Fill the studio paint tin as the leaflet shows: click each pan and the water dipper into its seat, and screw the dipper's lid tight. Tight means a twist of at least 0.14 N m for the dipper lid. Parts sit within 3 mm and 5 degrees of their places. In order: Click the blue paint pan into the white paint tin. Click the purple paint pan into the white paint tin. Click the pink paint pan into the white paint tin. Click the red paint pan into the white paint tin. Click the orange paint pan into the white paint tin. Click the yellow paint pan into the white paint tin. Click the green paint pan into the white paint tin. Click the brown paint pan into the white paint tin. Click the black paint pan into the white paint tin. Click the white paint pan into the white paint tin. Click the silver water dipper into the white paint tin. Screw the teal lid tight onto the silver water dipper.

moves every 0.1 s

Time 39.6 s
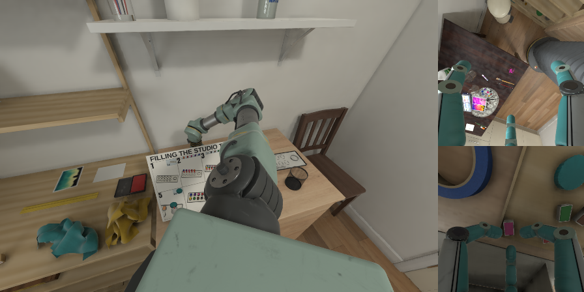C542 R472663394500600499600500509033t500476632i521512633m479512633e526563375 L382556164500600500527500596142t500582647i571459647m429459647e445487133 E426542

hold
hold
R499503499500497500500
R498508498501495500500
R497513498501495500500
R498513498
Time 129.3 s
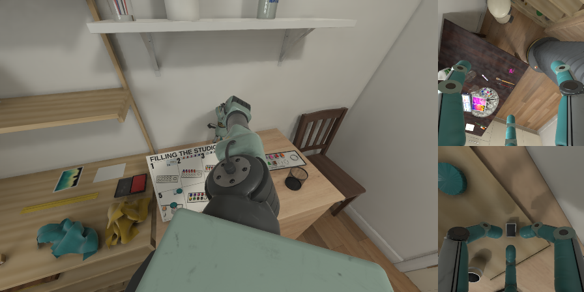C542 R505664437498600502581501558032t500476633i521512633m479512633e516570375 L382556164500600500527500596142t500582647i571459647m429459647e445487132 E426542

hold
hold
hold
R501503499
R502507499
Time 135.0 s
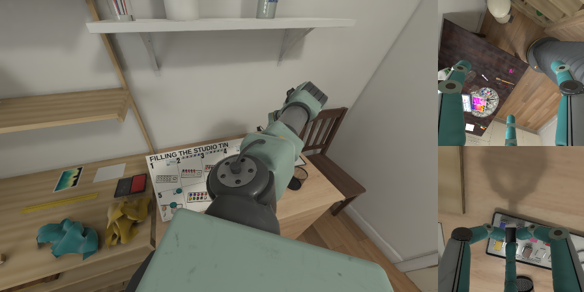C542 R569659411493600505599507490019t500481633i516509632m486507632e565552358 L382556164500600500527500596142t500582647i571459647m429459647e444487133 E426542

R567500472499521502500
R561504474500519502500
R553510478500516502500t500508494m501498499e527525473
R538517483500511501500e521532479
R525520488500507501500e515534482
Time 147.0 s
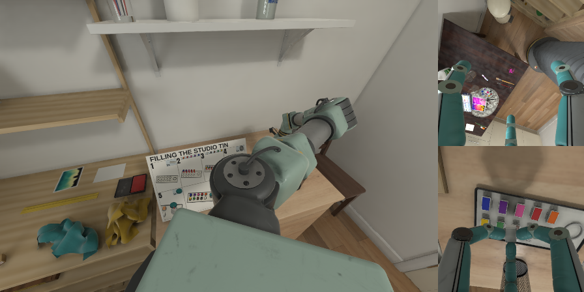C542 R583656404493600504598507483019t500481633i516509632m486508631e580557344 L382556164500600500528500596142t500582647i571459647m429459647e443487133 E426542

R564504497500516502500
R553512498501513502500e499538497
R541521499501509501500e492546502
R526526499t500508494m502497498e489548503
R514526499e486542506
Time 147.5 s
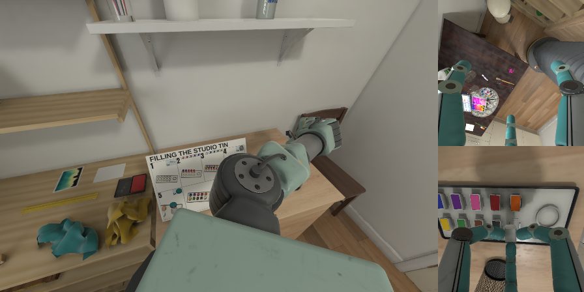C542 R601662403491599506594510468020t500481633i516509632m486508631e578572343 L382556164500600500528500596142t500582647i571459647m429459647e443487133 E426542

R506519498500501499500e489529504
R502511498e492517504
Re497508501
R501500499
R501499499500500500500m501497499
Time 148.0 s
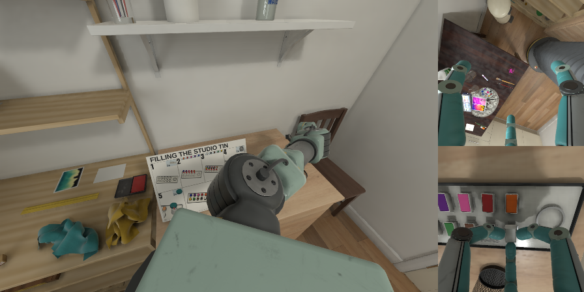C542 R602668403492600506594509467020t500481633i516509632m486508631e575581343 L381557164500600500527500596142t500582647i571459647m429459647e443487133 E426542

hold
hold
hold
R501499499
R501500498
R501501498
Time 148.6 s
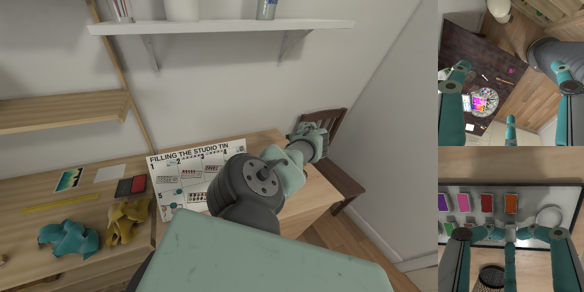C542 R602668403492600505594509467020t500481633i516509632m485506631e575581344 L382557164500600500527500596142t500582647i571459647m429459647e443487133 E426542

R501501498
R501502499t500506496i496494496m500500501e499507500
R500504499
R501505498t500507495
R501504497t500505497i497495497m500501500
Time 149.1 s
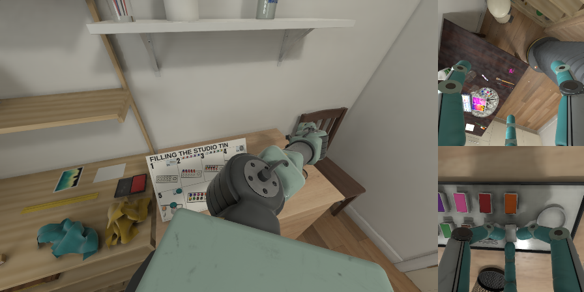C542 R602669403492600505594510467020t500481632i516509632m485506632e574583344 L382556164500600500528500596142t500582647i571459647m429459647e443487133 E426542

R502506497t500506496i496494496
R501509497t500507496i495494496m502500499
R501509498i494493496
Rt500507496i493493496m503498498
Ri492492495m503498498
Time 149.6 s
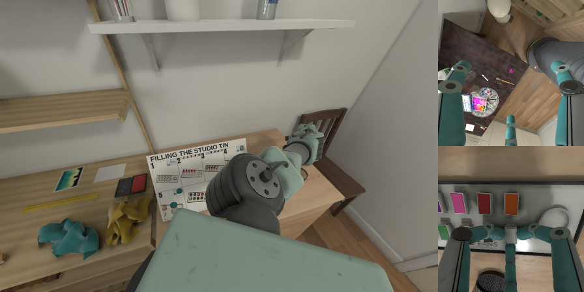C542 R602670403492599506594510468020t500481632i517509631m485507631e573585345 L382556164500600500528500596142t500582647i571459647m429459647e444487134 E426542

hold
Ri493492495
Rm503499499
R502502498t500506497i495493497m501500500
R501497499t500505498i496495498m499501501
R501493499499500500500t500504499i496496499m498501501
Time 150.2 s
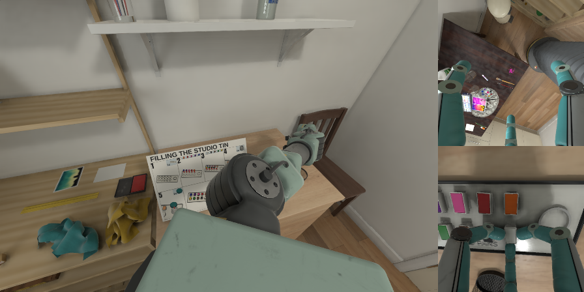C542 R602670403492599506594510468021t500481632i517509632m485507632e573585345 L382556164500600500528500596142t500582647i571459647m429459647e444487133 E426542

R501489500i497497499
R501486500t500503499i497498499m502500499e508493494
R501485499i498499499m502500499e508493494
R501487498i497499499m502500499e507494495
Rt500501500
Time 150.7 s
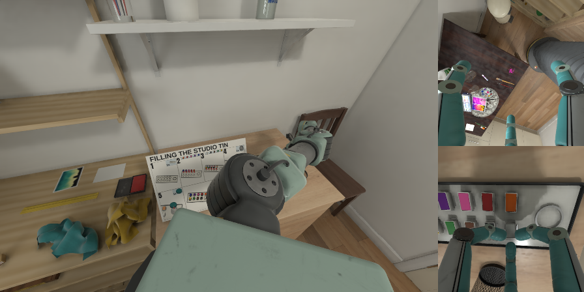C542 R602666403492600505594509468016t500483631i514507631m486508631e576582342 L381556164500600500527500596142t500582647i571459647m429459647e443487133 E426542

Rt500499501i501501501m499501501
Rt500501500i499500500m501500500
R500499500t500500501i501501501m500500501
Rm500500501
R500498499t500495501i505503501m495503501
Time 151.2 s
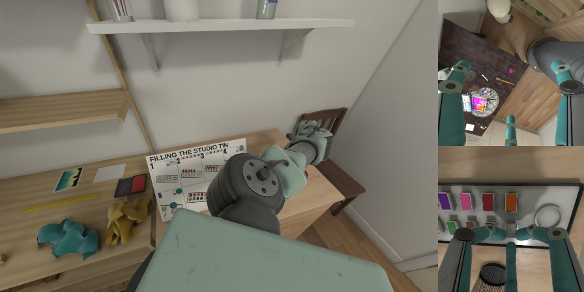C542 R602666403492600505594510468017t500483633i514508632m486508632e576581342 L382556164500600500528500596142t500582647i571459647m429459647e443487133 E426542

R500495499t500492500i507504500m493504500
R500491499
R501488499501500500500
R501487498
R501490498
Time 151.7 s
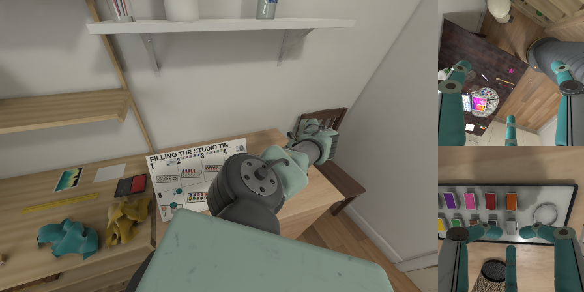C542 R602662403492599506594510468032t500476632i521512632m479512632e578579341 L382556164500600500527500596142t500582647i571459647m429459647e443487133 E426542

R500493499
hold
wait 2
B499500500
B491496500
B477491500
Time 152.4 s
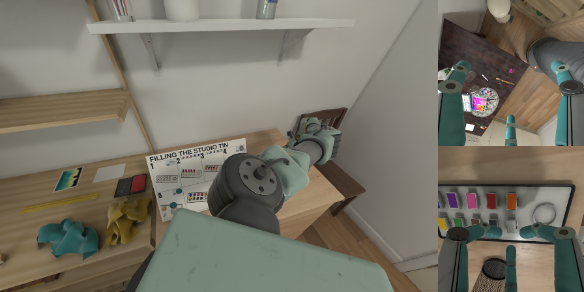C542 R603661403492599506594510468032t500475633i521512632m479512632e580577340 L382557164500600500528500596142t500582647i571459647m429459647e445487133 E426542

B463485499
B456483499
B459483499
B471488500
B487495500
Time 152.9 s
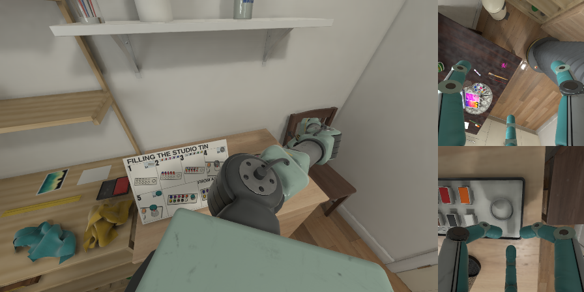C542 R600663403490599506594511467032t500475633i521512632m479512632e575578340 L381554164499600500527500596142t500582647i571459647m429459647e440487133 E425542

hold
hold
hold
hold
hold
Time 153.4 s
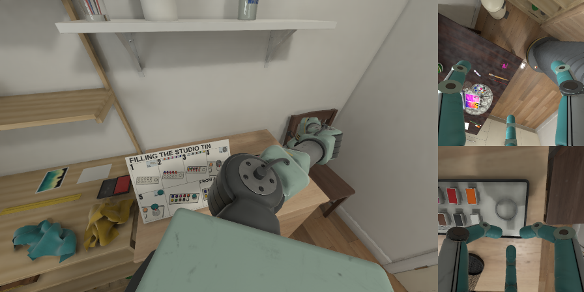C542 R604660403492600506594509468032t500475633i521512632m479512632e582577341 L382557164501600500528500596142t500582647i571459647m429459647e446487133 E426542

hold
hold
hold
hold
hold
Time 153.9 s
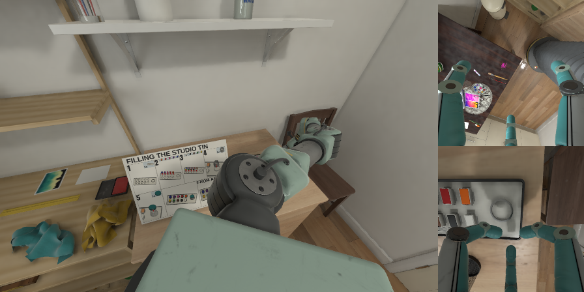C542 R602662403492599506594510468032t500475633i521512632m479512632e579577340 L381556164500600500528500596142t500582647i571459647m429459647e443487133 E426542

hold
hold
R497496500t500494500i505503500m495503500
R490493500i506503500m494503500
R476489499t500495500
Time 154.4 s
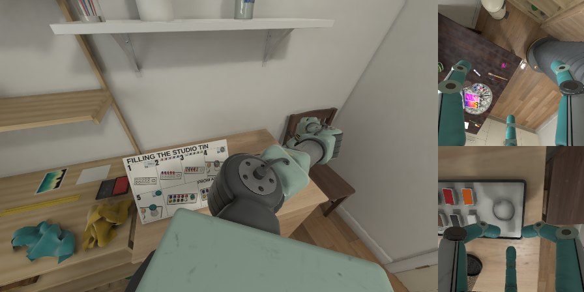C542 R601661403492599506594510468041t500471632i524514632m476514632e580576339 L381556164500600500527500596142t500582647i571459647m429459647e443487133 E426542

R462488499500499499500
R448490499499499499500
R438493500499499499500
R433496501499499499500e499489505
R431497501499498499500e496493507
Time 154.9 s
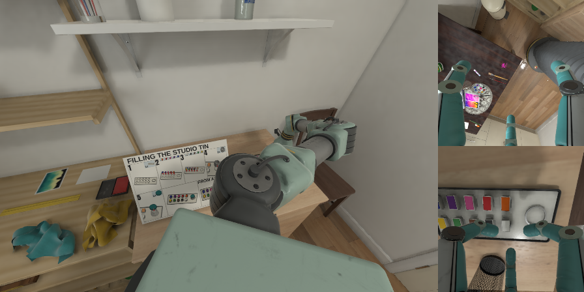C542 R581658404493600505595508469046t500469632i527515632m473515632e583569337 L382556164500600500527500596142t500582647i571459647m429459647e443487133 E426542

R432498501499498499500
R432498501499498499500
R432497501499499498500
R431497500499499498500e481497523
R431497500499499499500e478499525
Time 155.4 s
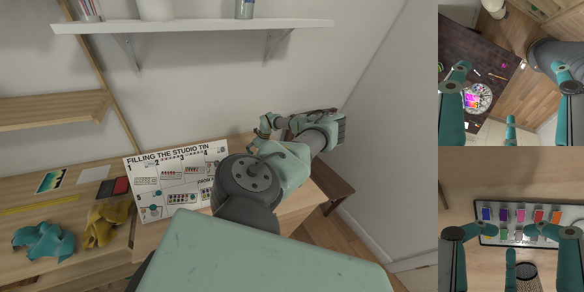C542 R553657405496600503596505471046t500469632i527515632m473515632e579567344 L382556164500600500528500596142t500582647i571459647m429459647e444487133 E426542

R432498500499499499500e474502527
R432497501499498499500e471500528
R432497501499498499500e466500531
R432497501499498499500e462499532
R432498500499499499500e458500532
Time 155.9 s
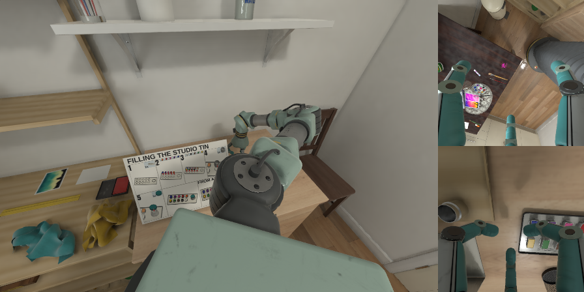C542 R525657405498600502596502473046t500469632i527515632m473515632e567567356 L382556164500600500528500596142t500582647i571459647m429459647e444487133 E426542

R434498500499499498500e455500531
R438498500499499499500e453497530 L501499498
R449500500499499499500e458493525
R462502500e464490520
R478503499e475491513
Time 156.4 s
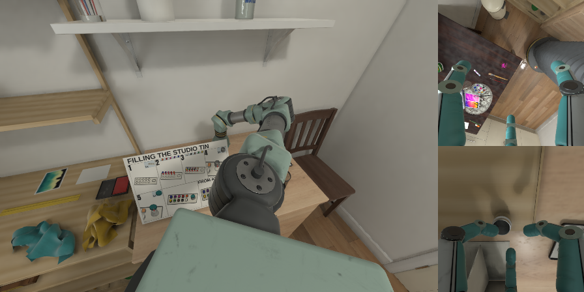C542 R501657406500600500597500474046t500469632i527515632m473515632e550565367 L382556164500600500528500596142t500582647i571459647m429459647e444487132 E426542

R490502499e486493507
hold
hold
hold
hold
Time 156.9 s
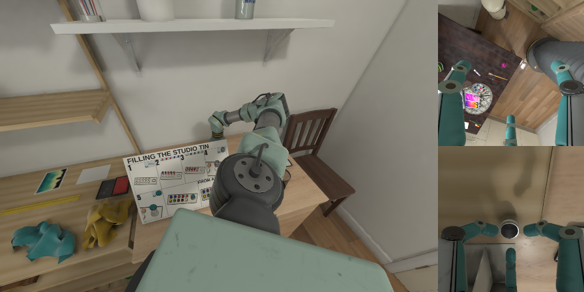C542 R498659406500600500597500474046t500469632i527515632m473515632e546564369 L382556164500600500527500596142t500582647i571459647m429459647e444487132 E426542

R499502499
R499507499
R498513499e483495508
R499516499e480493509
R499515499
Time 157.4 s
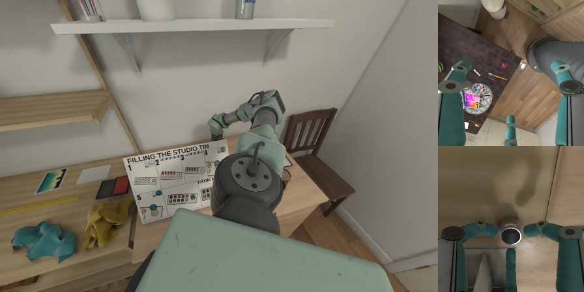C542 R498663406500600500597500474046t500469632i527515632m473515632e543562370 L382556164500600500527500596142t500582647i571459647m429459647e444487133 E426542

R500512499
R500506499
R501502499
hold
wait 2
Rt500503500i496498500m504498500
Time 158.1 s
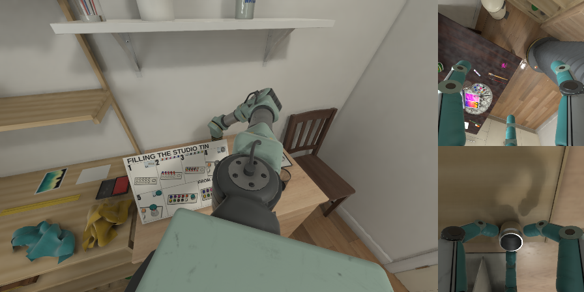C542 R498666406500600500597500474046t500469632i527515632m473515632e540562371 L382556164500600500527500596142t500582647i571459647m429459647e444487133 E426542

hold
Ri496498500m504498500
Rt500505500i496498500m504498500
Rt500505500i496498500m504498500
Ri500501500m500501500
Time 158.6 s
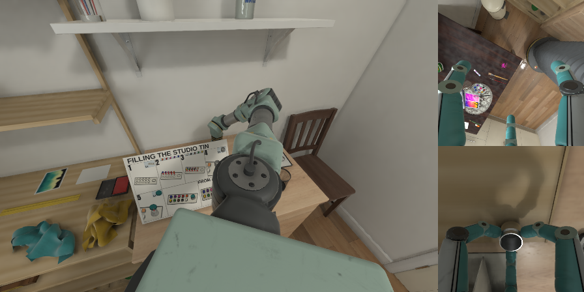C542 R498666406500600500597500474035t500475633i523513633m478513633e540562371 L382556164500600500527500596142t500582647i571459647m429459647e444487133 E426542

Rt500502498i495497497m505497497
Rt500505496i490494494m510494494
Rt500508495i486492492m514492492
Rm513493493
Ri488493493
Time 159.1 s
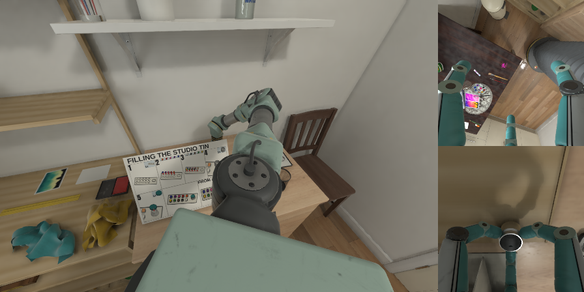C542 R498666406500600500597500474033t500475632i521512632m479512632e540562371 L382556164500600500528500596142t500582647i571459647m429459647e444487132 E426542

hold
R500496499
R500492499e500497501
R501486499e503496500
R501480499e508493498
R501479499e508494498
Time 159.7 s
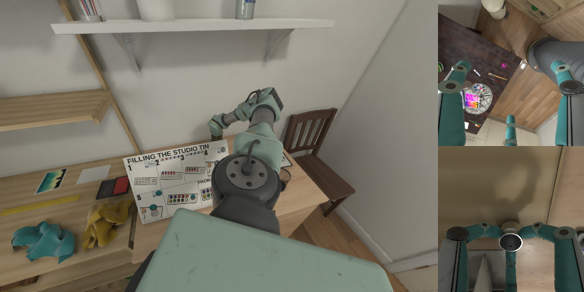C542 R498663406500600500597500474033t500475632i521512632m479512632e541560371 L382556164500600500527500596142t500582647i571459647m429459647e444487132 E426542

hold
R501492498
hold
hold
hold
R508498500
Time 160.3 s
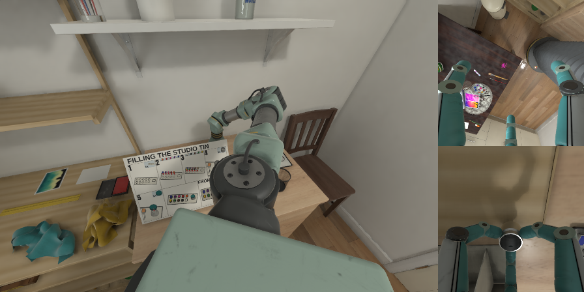C542 R498659406500600500597500474033t500475632i521512632m479512632e543559370 L382556164500600500527500596142t500582647i571459647m429459647e444487132 E426542

R518498500
R535498501
R550498501
R562498502
R569498503501500500500e537496480
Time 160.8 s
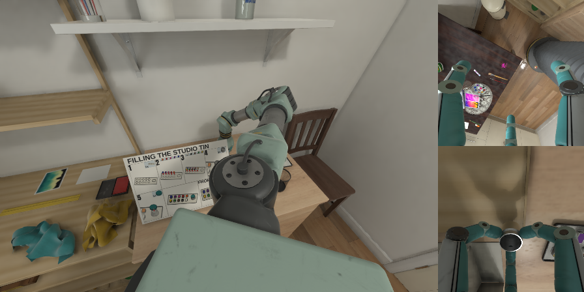C542 R511659407500600500597500474033t500475632i521512632m479512632e551558367 L382556164500600500527500596142t500582647i571459647m429459647e444487132 E426542

R572498503e538499478
R572498503
R572499502
R572498503
R573498503501500500500e526505480
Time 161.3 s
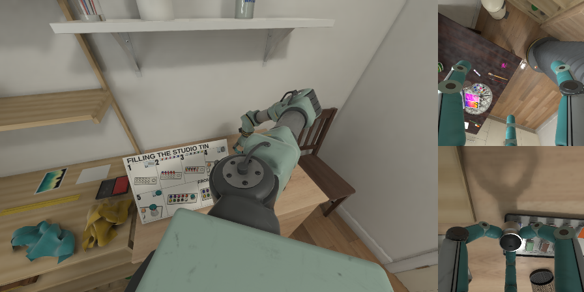C542 R540659408500600501597500474033t500475632i521512632m479512632e565557358 L382556164500600500528500596142t500582647i571459647m429459647e444487133 E426542

R573498503e525509479
R573499502
R572499502
R572499502501500500500
R571499503
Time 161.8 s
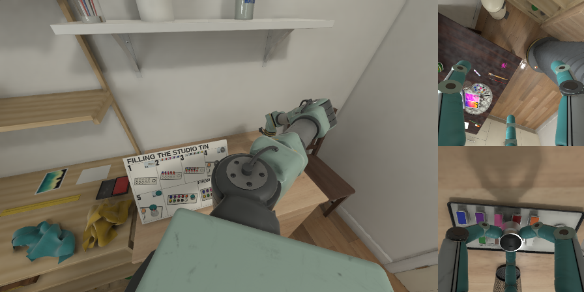C542 R570660410499600501597501474033t500475632i521512632m479512632e573561350 L382556164500600500527500596142t500582647i571459647m429459647e443487133 E426542

R569501503
R563504503e496533498
R550508502e491538501
R536511501e486538503
R520510499
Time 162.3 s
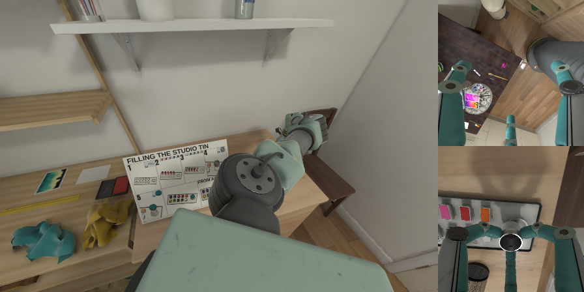C542 R593662411499600502597502474033t500475632i521512632m479512632e572574350 L382556164500600500528500596142t500582647i571459647m429459647e443487133 E426542

R510507499
hold
hold
hold
hold
R501499499
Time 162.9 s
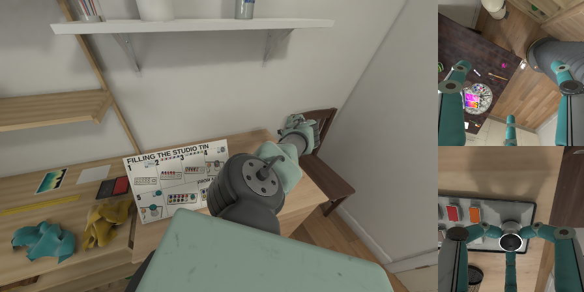C542 R596664411499600502597501474033t500475632i521512632m479512632e569578351 L381556164500600500527500596142t500582647i571459647m429459647e444487133 E426542

R502501499
R502503499
R501506499
R500507499i489493494m513495493e493514501
R500508499e491515502
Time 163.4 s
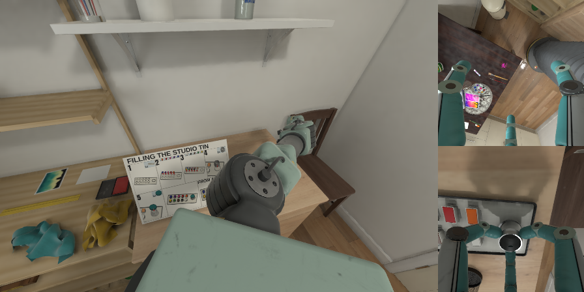C542 R596666411500600502597501474033t500475632i521512631m478512632e568580352 L382556164500600500527500596142t500582647i571459647m429459647e444487133 E426542

R501511498
R501512499
R501512499
R501510499500500501500m513494494
hold
